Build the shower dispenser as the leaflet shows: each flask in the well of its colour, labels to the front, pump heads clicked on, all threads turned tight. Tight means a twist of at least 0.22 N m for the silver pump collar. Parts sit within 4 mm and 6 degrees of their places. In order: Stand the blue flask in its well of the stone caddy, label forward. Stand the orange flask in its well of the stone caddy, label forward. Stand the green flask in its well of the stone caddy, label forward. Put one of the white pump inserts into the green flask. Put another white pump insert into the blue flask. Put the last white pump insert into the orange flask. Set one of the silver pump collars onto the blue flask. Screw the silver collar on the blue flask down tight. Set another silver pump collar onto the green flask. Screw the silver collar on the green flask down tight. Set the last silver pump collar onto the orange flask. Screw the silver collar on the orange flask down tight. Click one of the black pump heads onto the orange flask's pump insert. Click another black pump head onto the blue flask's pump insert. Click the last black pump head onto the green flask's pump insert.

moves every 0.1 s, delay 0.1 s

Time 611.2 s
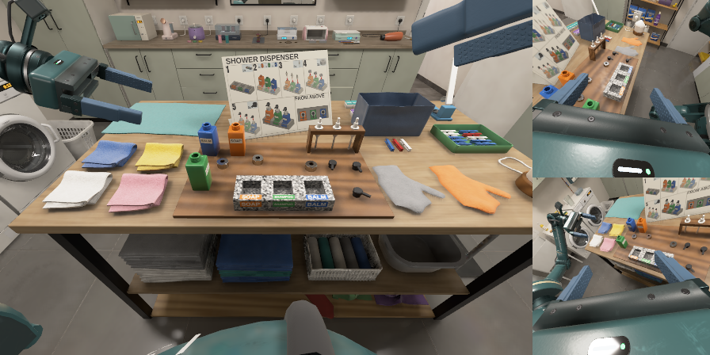C542 R539507305437549560576523561110e621538272 L448535346589539523523506403110e385565281

hold
R500498500 L500498500
R500492500e500492500 L500492500e500492500
R500484500e500484500 L500484500e500484500
R500477500e500478500 L500477500e500478500
R500473500e499474502 L500473500e500475502
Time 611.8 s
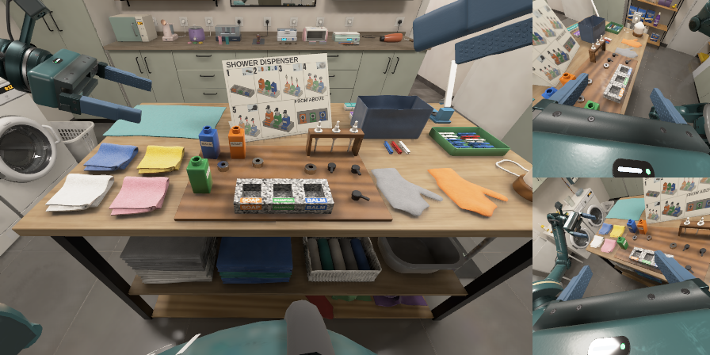C542 R539507305437549560576523561110e621539272 L448534346589539523523506403110e385566281

R500474500e499474502 L500474500e500476502
R500478500e499478501 L500477500e500478501
R500480500e500480500 L500480500e500480500
R500480500e500480500 L500481500e500480499
R500480500e501480499 L500481500e500480499
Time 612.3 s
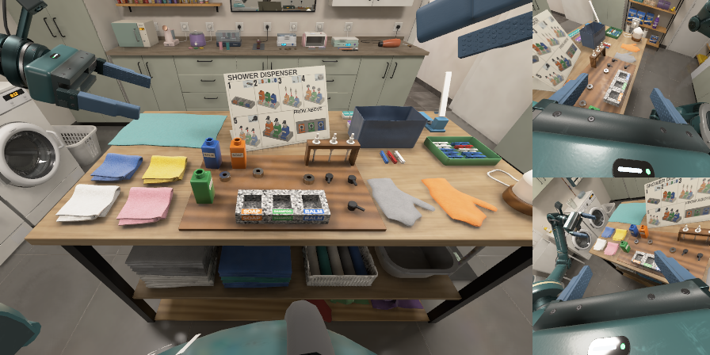C542 R539505305437549560576523561110e621538272 L448533346589540523523506403110e385565282

R500479500e501479499 L500479500e500479500
R500480500e500480499 L500479500e500480500
R500482500e501482499 L500482500e500481499
R500488500e502487498 L500488500e500485497
hold
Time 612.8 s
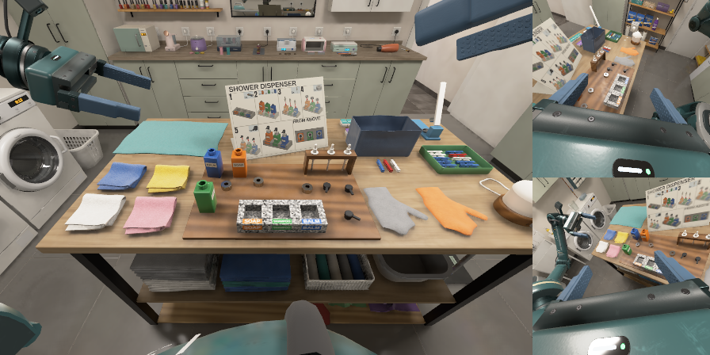C542 R539506305437549560576523561110e621538272 L448534346589540523523506403110e385565281

hold
hold
hold
hold
B502500501
B510498505
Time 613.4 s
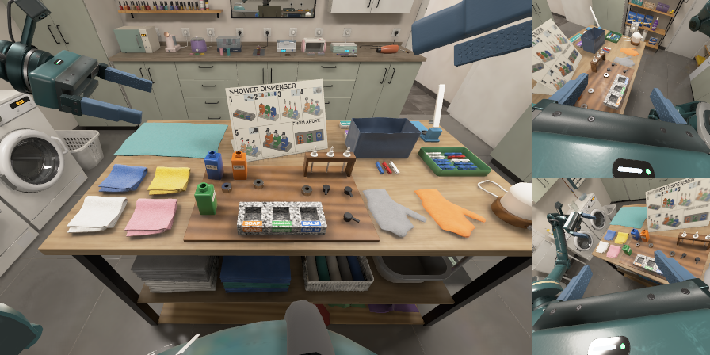C542 R539507305437549560576523561110e621538272 L448535346589539523523506403110e385565281

B524494513
B540491521
B551489527
B557489529
B557489530
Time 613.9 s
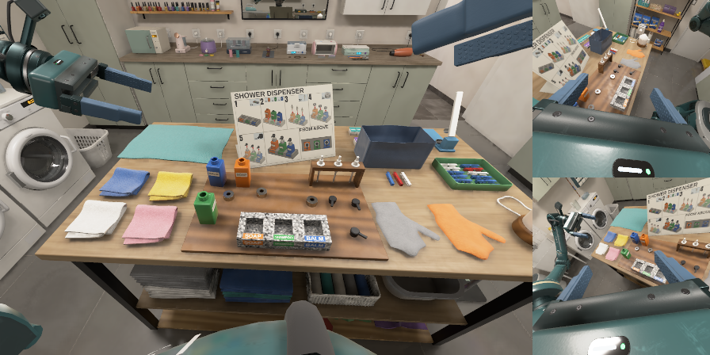C542 R539507305437549560576523561110e621538272 L448534346589540523523506403110e385565281

B553489527
B543491523
B529494516
B514497508
hold
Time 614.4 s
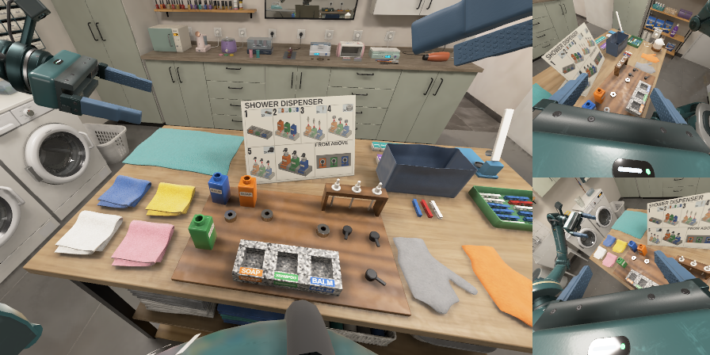C542 R539507305437549560576523561110e621538271 L448535346589540523523505403110e385565280

hold
hold
hold
hold
hold
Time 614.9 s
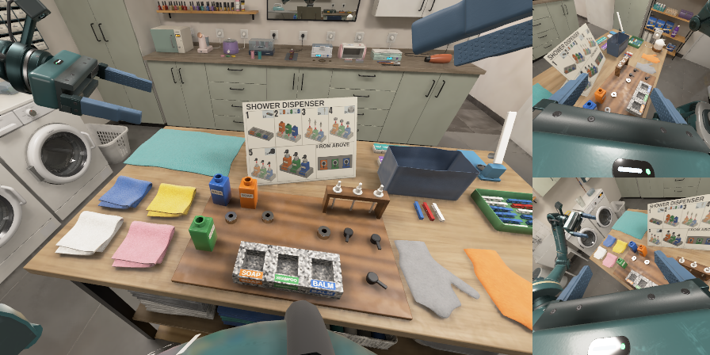C542 R539507305437549560576523561110e621538272 L448535346589539523523506403110e385565281

hold
L503511506499495503460
L506524514498489506460
L510539523495483510460
L511550530493478513500
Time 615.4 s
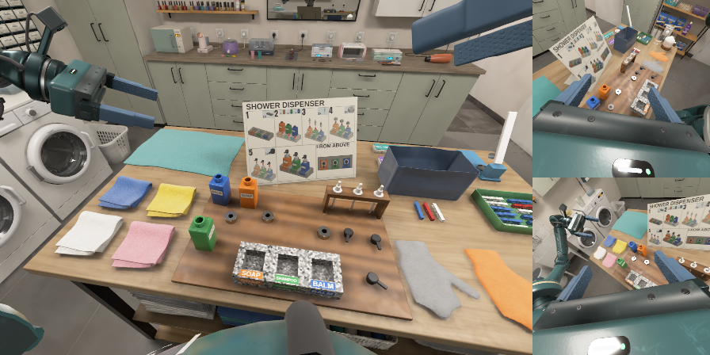C542 R539507305437549560576523561110e621538272 L450541350584545531533505406095e385566279

L512556533491475514500
L512558532490474514500e511507512
L512558532489473513500e520512520
L513558531488473512500
L512558530487473511500
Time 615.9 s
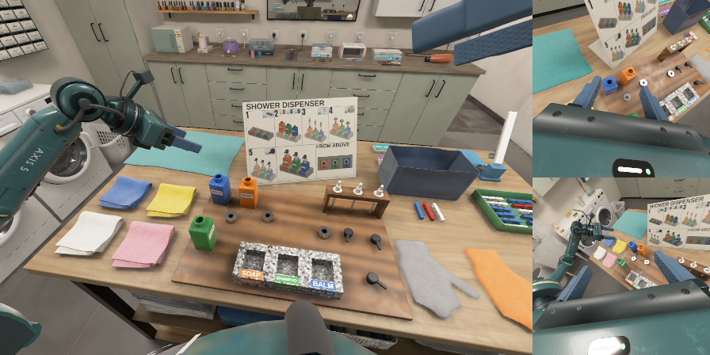C542 R539507305437549560576523561110e621538272 L456571367550569551570502428068e389568283

L512558529486473510500
L512557528485473508500
L511554525486475506500
L509543519489482504500
L506530512493489503500
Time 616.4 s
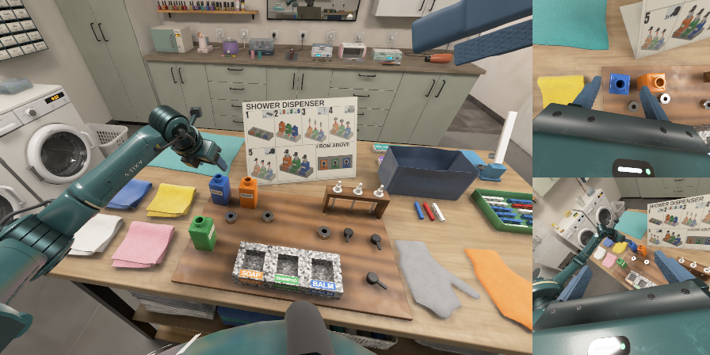C542 R539507305437549560576523561110e621538272 L462600380517587546594500466068e408575297

L502515506497494502500
L501506501
hold
hold
hold
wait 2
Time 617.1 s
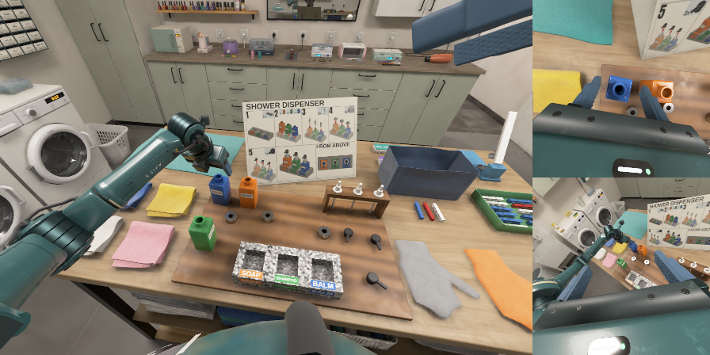C542 R539507305437549560576523561110e621538272 L464606383512589543596501473068e414576300

L500509500500500499500
L500519501
L500528500
L501530500
L501526499
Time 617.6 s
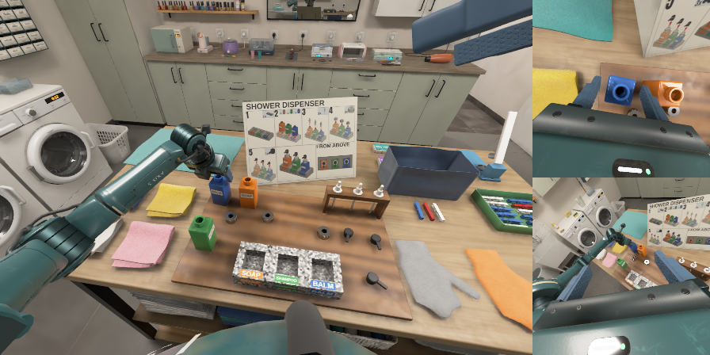C542 R539507305437549560576523561110e621538272 L464614383512589543596500473068e414578299

L500517500
L500509500
hold
hold
hold
L500499500500500500460
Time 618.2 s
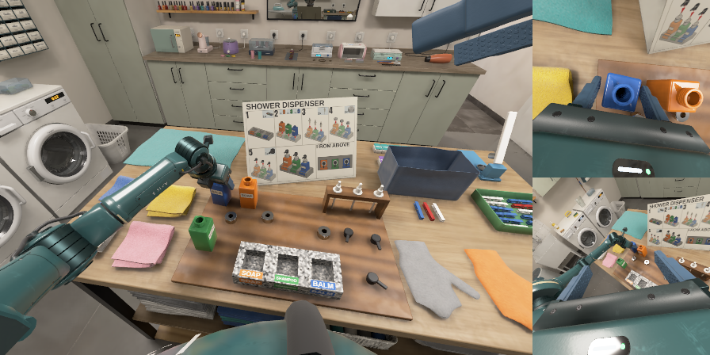C542 R539507305437549560576523561110e621538272 L464621383512589543596500473068e415581297

L500499500500500500460
L500500500500500500460
L500500500500500500460
L500500500500500500460
L500500500500500500490
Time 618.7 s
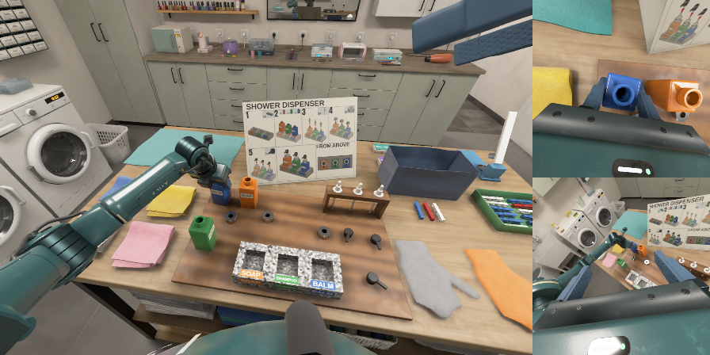C542 R539507305437549560576523561110e621538272 L464620383512589543596500473049e415581297

L500494500500500500490
L500483500500500500490
L502468499e500493506
L504454496499499500500e501489509
L511446491499498500500
L518445484
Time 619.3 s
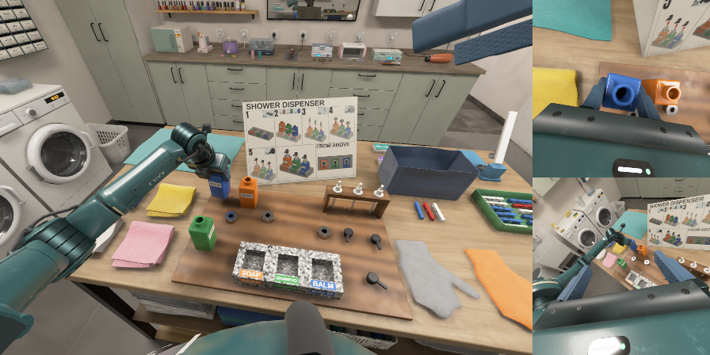C542 R539507305437549560576523561110e621538272 L465608382512589543596500473049e415578299

L526452476500498500500
L533462469500498500500
L540474463499498500500e512489511
L544485460499498500500e510483513
L545495458499498500500e509480514
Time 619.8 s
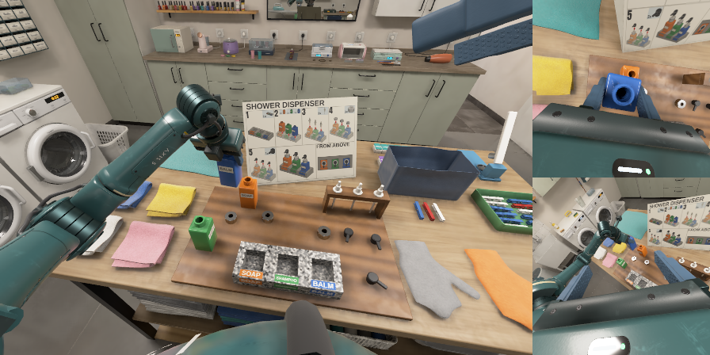C542 R539507305437549560576523561110e621538272 L479586369511589544597500477049e419572305

L546503457499498500500e513482514
L546509457499498500500e519485513
L545513458499498500500e524485513
L544516458e528487512
L543519459499498500500e534493509
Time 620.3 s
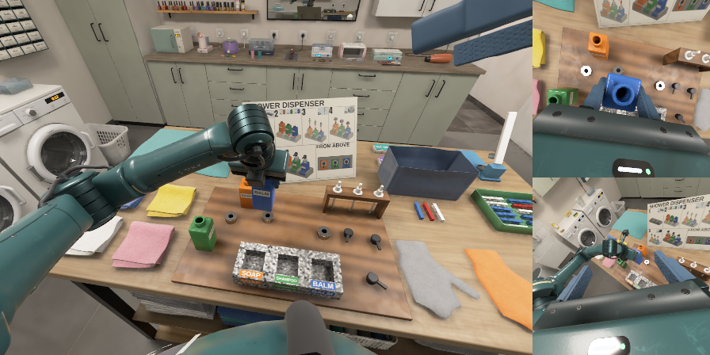C542 R539507305437549560576523561110e621538272 L503587347509589544598500481049e428563312

L542521460e538494507
L542523461500498500500e542495505
L540525462500498500500e542498502
L539527464500498500500e544504497
L532524470e536502496
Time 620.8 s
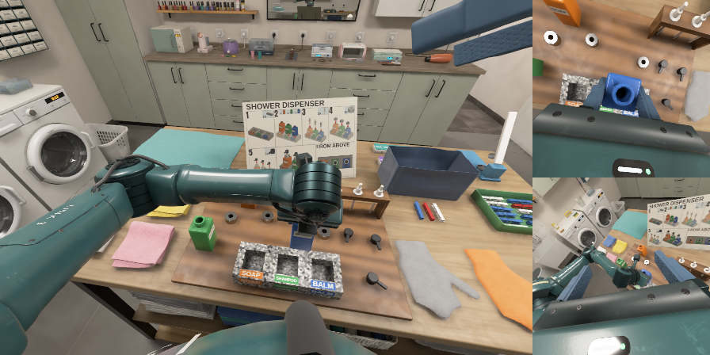C542 R539507305437549560576523561110e621538272 L525599326507589544599500484049e448560316

L523520478499499499500e526498497
L513513488
L505506495
L501501499500500500500
hold
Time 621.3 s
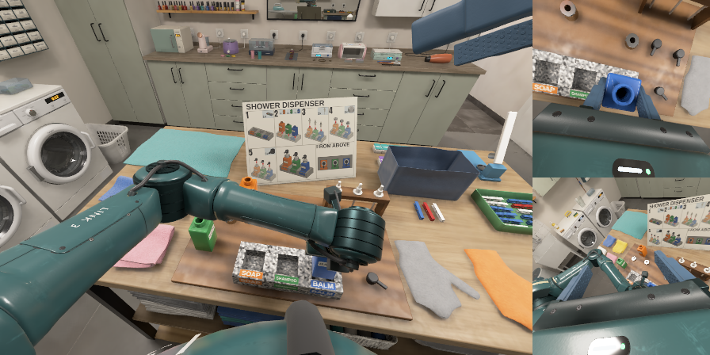C542 R539507305437549560576523561110e621538272 L536608316507590544599499486049e460560314

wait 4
L500503500
L501506500501500500500
L501509500501499499500
L501509500
L500511500
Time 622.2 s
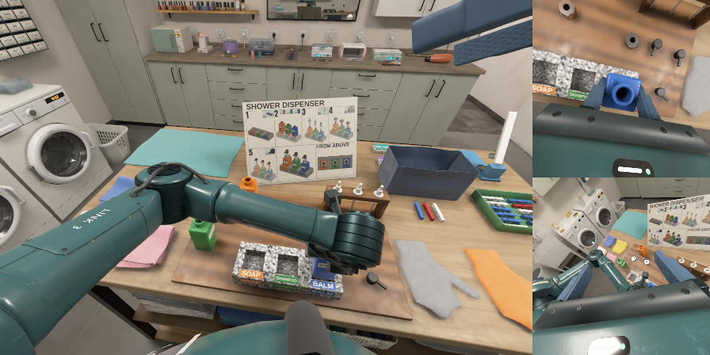C542 R539507305437549560576523561110e621538272 L536610317507589545599499486049e460561314

L500513500
L500515500
L500514500
L500508499
hold
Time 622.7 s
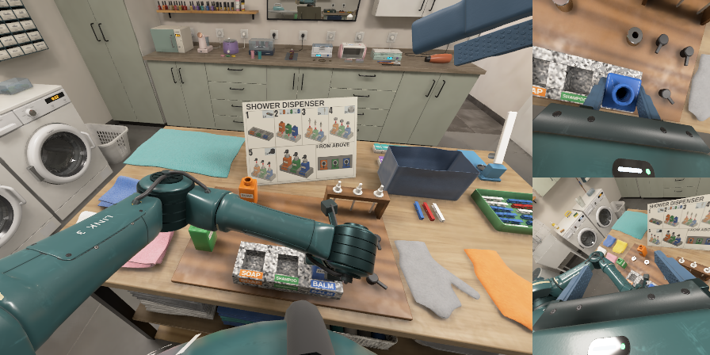C542 R539507305437549560576523561110e621538272 L536617317507589545599499487049e460565312

hold
hold
L500501500500500500519
hold
hold
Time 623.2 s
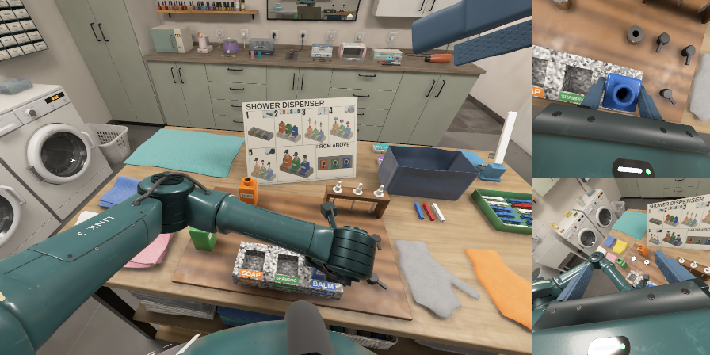C542 R539507305437549560576523561110e621538272 L536617317507589545599499487058e460565312

hold
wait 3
L500499500
L500492500
L500480501
L497470503
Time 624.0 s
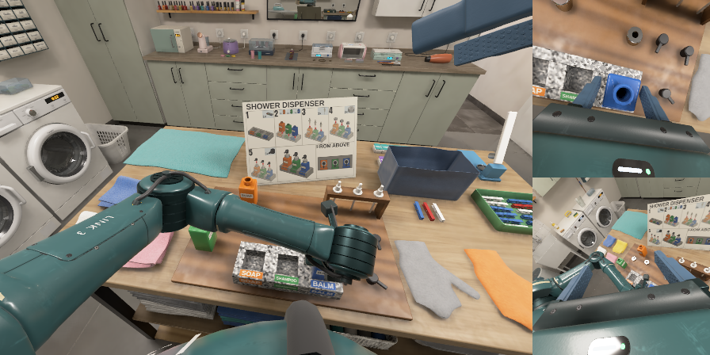C542 R539507305437549560576523561110e621538272 L536615317507589545599499487068e460565312

L494466508
L484470521
L472478537
L462487548499500501500
L459493553
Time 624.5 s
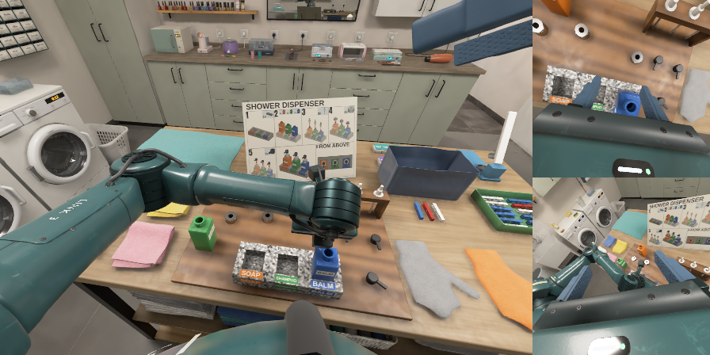C542 R539507305437549560576523561110e621538272 L525600330507589545599499487068e447555317

L459497554
L459500554
L458503554499500500500
L458505554
L459506553
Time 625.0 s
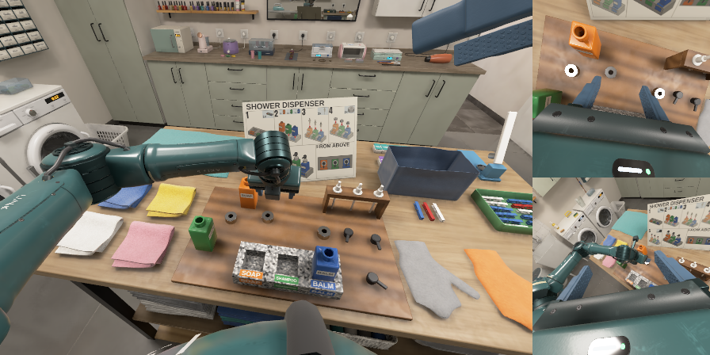C542 R539507305437549560576523561110e621538272 L506600356506590543599499487068e430553316

L460508552
L465509545
L474510533500500500500
L485508519
L494504508
